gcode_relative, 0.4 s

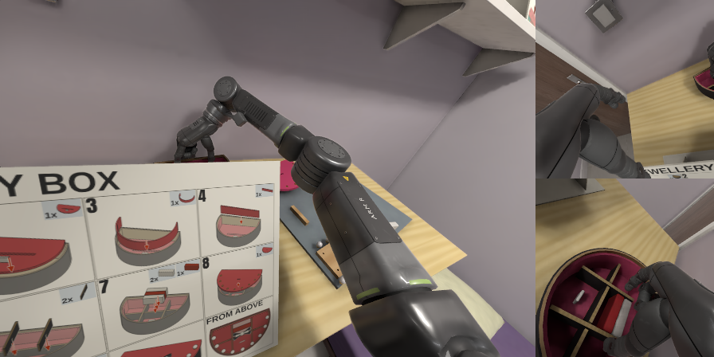R 681 -203 67, -1 1 -100, 7 100 1, 50, tips 14 2 124, 15 91 126, 6 44 74, -10 40 66, -22 39 60. L 510 84 405, 0 0 -100, -100 0 0, 96, tips 15 12 123, 23 -106 124, 6 -106 125, -10 -40 67, -21 -39 60. Base. Head -38 22. Camera 232 -59 388, 57 -57 -59, -59 -78 20

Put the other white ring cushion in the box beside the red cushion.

T1 G91 G1 X-0.6 Y0.3 Z36.2 A0.0 B0.0 C0.0 S50.5
